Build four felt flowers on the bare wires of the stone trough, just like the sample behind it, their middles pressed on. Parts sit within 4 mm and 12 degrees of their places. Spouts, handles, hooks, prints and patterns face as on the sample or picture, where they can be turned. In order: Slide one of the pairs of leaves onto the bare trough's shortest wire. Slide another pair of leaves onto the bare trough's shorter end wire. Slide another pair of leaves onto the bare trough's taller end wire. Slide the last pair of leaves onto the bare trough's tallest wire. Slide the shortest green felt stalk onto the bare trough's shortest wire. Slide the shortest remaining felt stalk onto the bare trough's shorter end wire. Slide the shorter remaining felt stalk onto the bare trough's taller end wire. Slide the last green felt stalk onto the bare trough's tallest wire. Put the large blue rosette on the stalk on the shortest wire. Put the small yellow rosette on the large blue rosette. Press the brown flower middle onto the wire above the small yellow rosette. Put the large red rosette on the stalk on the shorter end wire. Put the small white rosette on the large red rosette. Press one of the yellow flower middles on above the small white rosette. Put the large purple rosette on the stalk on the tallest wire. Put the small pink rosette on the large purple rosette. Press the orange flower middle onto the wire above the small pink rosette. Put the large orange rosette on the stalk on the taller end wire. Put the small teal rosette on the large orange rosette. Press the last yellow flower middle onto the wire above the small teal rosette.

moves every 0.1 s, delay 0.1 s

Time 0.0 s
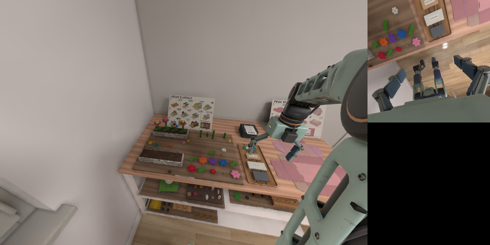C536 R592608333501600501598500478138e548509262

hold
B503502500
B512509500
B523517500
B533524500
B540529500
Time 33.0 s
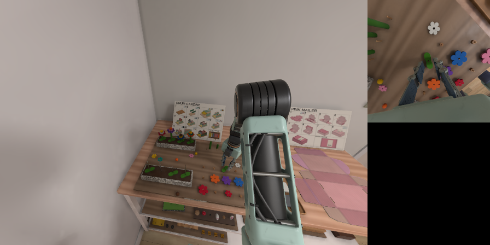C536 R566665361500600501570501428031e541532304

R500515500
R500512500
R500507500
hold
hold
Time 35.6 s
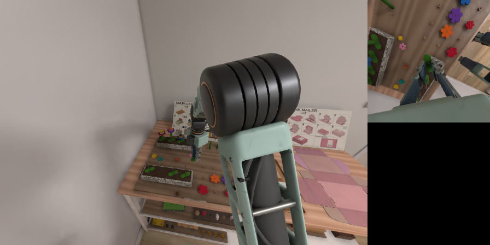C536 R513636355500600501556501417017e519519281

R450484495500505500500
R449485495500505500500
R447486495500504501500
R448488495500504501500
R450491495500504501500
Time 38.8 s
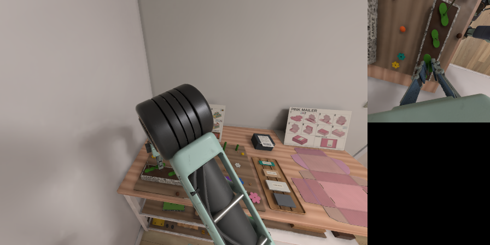C536 R466649349499600501544501410017e497529282

R500524500
R500520500
R500513500
R501508500500500500514
R500503500
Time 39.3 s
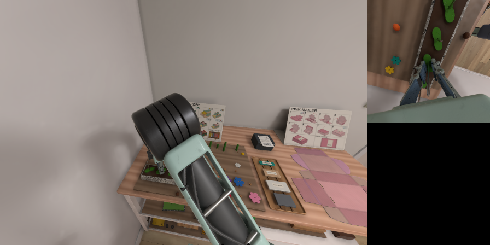C536 R466660349499600501544501410017e494534286

hold
hold
R500500500
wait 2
R500494500
R500486500
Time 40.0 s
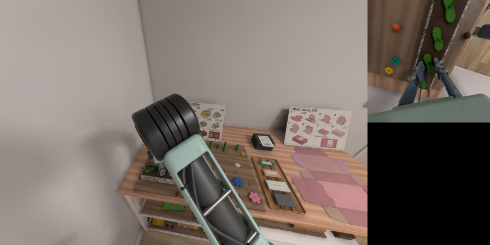C536 R466660349499600501544501410031e493534286

R500473500
R500462500
R500454500
R500453500
R500459500
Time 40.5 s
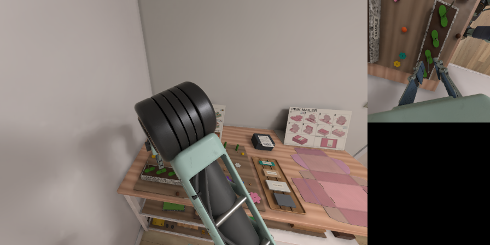C536 R466642349499600501544502410031e498528281

R501467501
R506477504500499500500
R513485508500498500500
R526492515499496500500
R536497522499494500500
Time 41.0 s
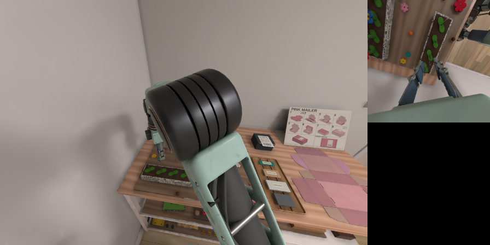C536 R470627352499600501546502411031e503522277

R543502526500493500500
R545505526500493500489
R546506526500493499500
R546507527500493499500
R545509526501493500500
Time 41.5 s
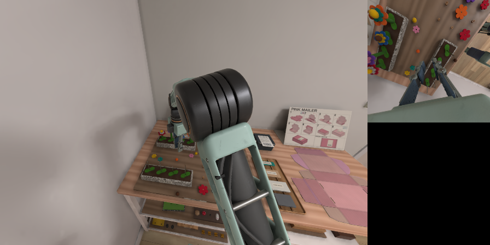C536 R494629366500600500557500418020e511524286

R546509527501493500500
R545510526500493500500
R545511526500493500500
R544512526501493499500
R545512527501493499500
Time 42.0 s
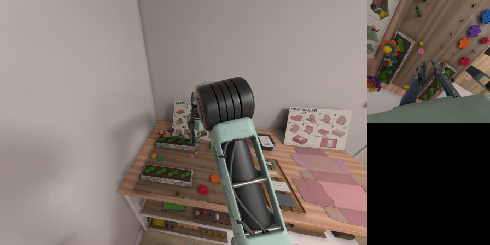C536 R519635381499600500568501427020e520530298

R544513526501493500500
R545514526501493500500
R544514526501493500500
R543515525501493500500
R544517525500493500500
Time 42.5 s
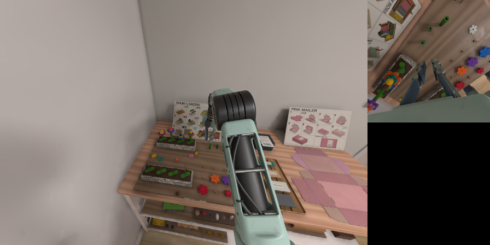C536 R543642395500600501577501436020e531541311

R542519525500493500500
R536520522501494499500
R529520517501496499500
R517520511501497500500
R508521505
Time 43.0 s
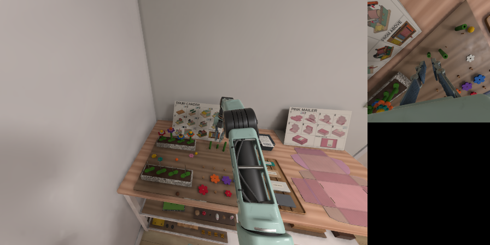C536 R562652407500600500583500445020e544559323

R502517502
R501513501
R500508500
R500505499
hold
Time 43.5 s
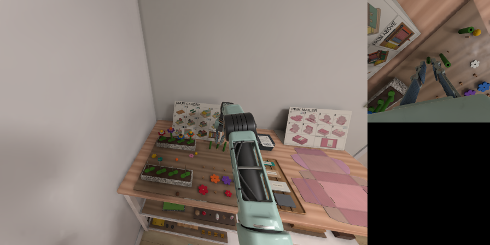C536 R563660407500600501584501446020e546564325

hold
R499503500
R499507500
R499512499
R500514499
R500511500
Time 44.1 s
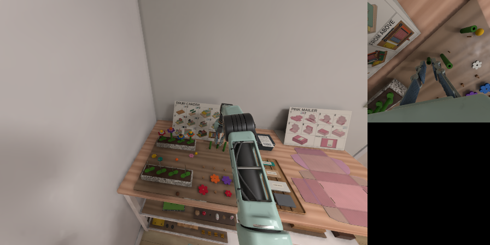C536 R563663407500600501584501446020e546565325

R500507501
R500504500
hold
hold
R500499500500500500489
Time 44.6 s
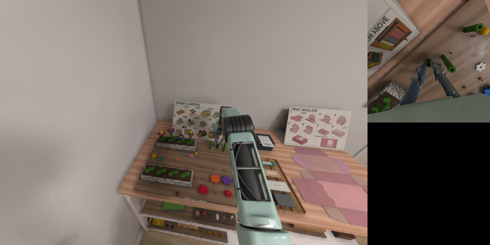C536 R563667407500600501584501446020e546567326

hold
hold
hold
hold
hold
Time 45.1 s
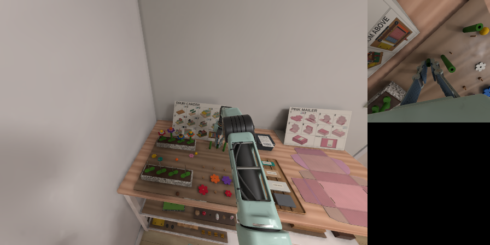C536 R563667407500600501584501446013e546567326

R500494500
R500486500
R498477499
R495472497e493483494
R485470488e484472488
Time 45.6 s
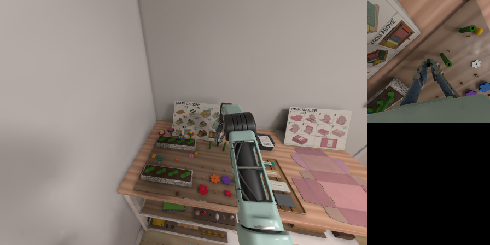C536 R562659407500600501584501446013e545563325

R473471480e479462482
R465473474
R462476471
R460479470
R458480469
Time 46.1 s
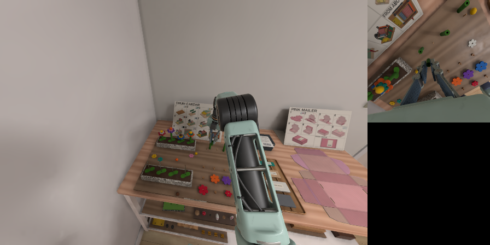C536 R546645394500600502584501446013e535544314

R458482468
R458484468
R457485468
R457487468
R458488468
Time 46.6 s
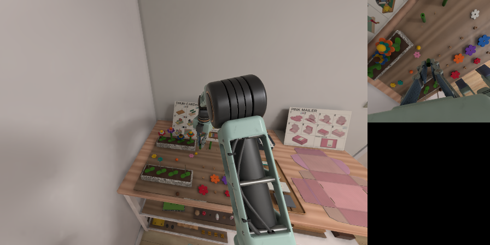C536 R523636377500600502584501446013e524528298

R457489468
R456490467
R456492467
R457495468
R457498468
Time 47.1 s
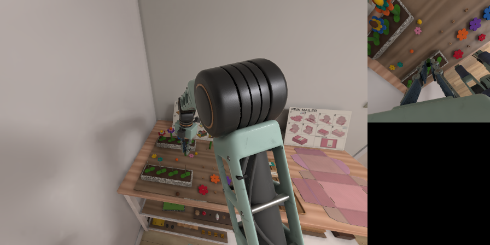C536 R500631359500600501584501446013e518520283

R463504473
R470509478
R483512487
R493513494
R498510498
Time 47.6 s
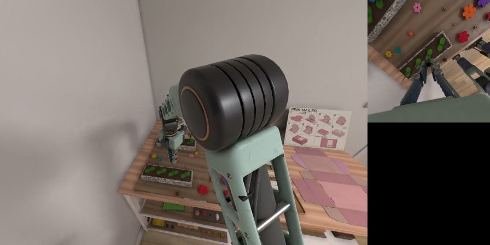C536 R484634347500600501584501445013e513518277

R499505500
R500502501
hold
hold
hold
hold
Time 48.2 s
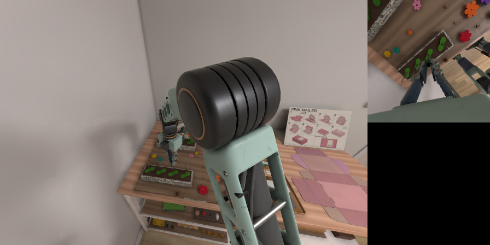C536 R484637347499600501584501446013e513519278

R500502500
R500504500
R500505500
R500505500
R500505500
R500505500
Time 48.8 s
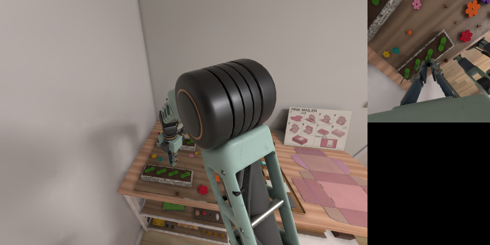C536 R484639347499600501584501446013e512519279

hold
hold
hold
R500504500
R500510500
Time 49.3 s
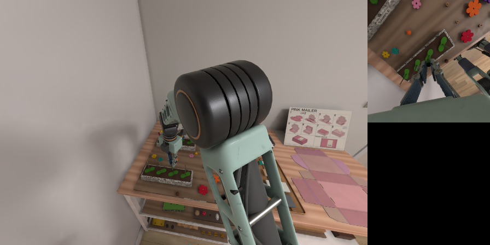C536 R484640347499600501584501446013e512520279

R500518500
R501523500
R500523500
R500519500
R500513500e494506503
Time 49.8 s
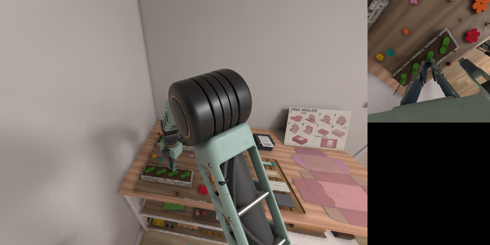C536 R484650347500600501584501445013e509523283

R500508500500500500510
hold
hold
hold
R500500500
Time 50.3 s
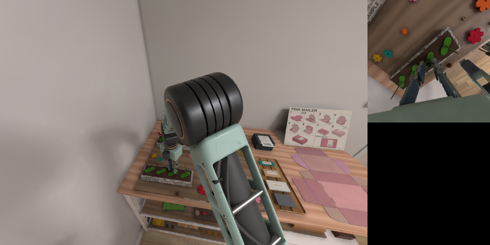C536 R484653347500600501584501446023e507525284

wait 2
R500494500
R500486500
R500474500
R502467501
R510466505500499500500
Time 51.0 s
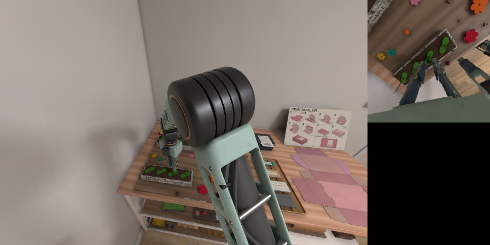C536 R484645347499600501584501445023e509522282

R520470510
R533477516500499500500
R542483521500498500500
R547489523500498500500
R548493523500498500505
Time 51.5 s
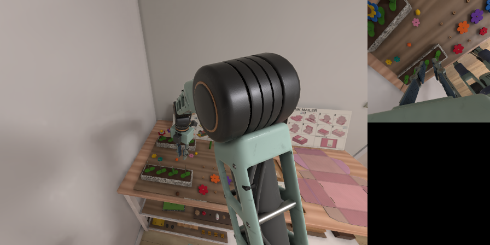C536 R500631355499600501585501448023e517518279

R548497523500498500500
R548499522500498500500
R549501523500498500500
R548502523500498499500
R549503524500498499500
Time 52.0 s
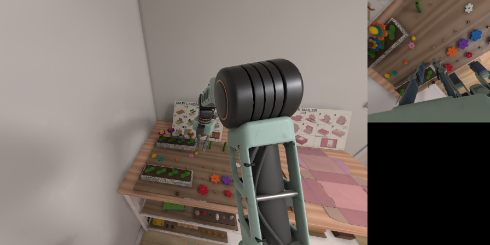C536 R527630368499600501587501451028e526520287

R548505524501498500500
R548506523501498500500
R547507522500498499500
R547508523500498499500
R548510523501498500500
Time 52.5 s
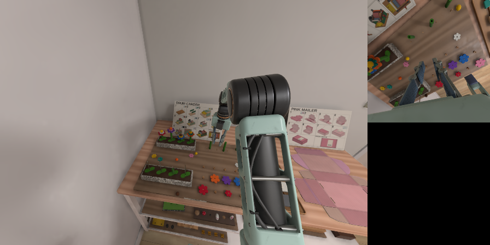C536 R553633381500600500589500455028e535528300

R548511523501498500500
R547512523501498499500
R546514522501498499500
R546516522501498500500
R547519522501498500500
